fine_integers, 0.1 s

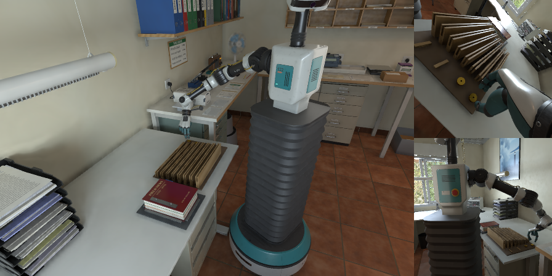R 214 -598 66, 0 0 -100, 76 66 0, 32, tips 15 23 124, 23 70 125, 6 71 125, -9 40 66, -21 39 59. Base. Camera 1012 553 864, -55 -66 -51, -75 66 -4
21441,-59786,6642,13027,28567,8,3195,1497,2345,12429,2336,7019,12509,644,7062,12493,-944,3983,6576,-2120,3879,5914,0,0,0

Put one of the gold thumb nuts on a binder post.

21420,-59957,4704,13025,28564,-15,3202,1507,2331,12431,2334,7023,12507,642,7066,12490,-949,3953,6608,-2132,3888,5844,-11,-4,-6
